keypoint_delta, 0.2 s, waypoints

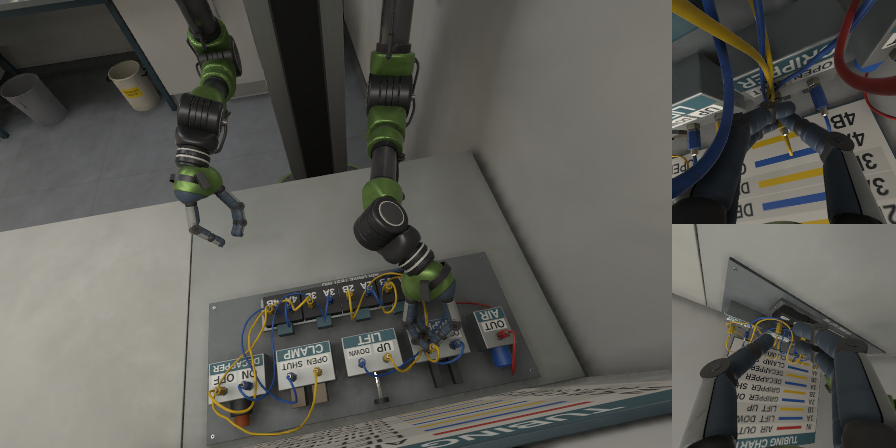R -251 563 293, 35 72 -60, 67 26 70, 21, tips 0 -20 146, 12 18 147, -12 19 147. L 146 614 93, 12 68 -73, 94 -32 -14, 0, tips 0 4 142, 12 3 142, -12 -12 147. Base. Camera 707, -4 87 48, 100 5 0

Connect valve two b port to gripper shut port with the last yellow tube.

R500500500t500500500i500500500m500500500 L500504499500502502500502502t500470477i500518488m500534480 B500500500
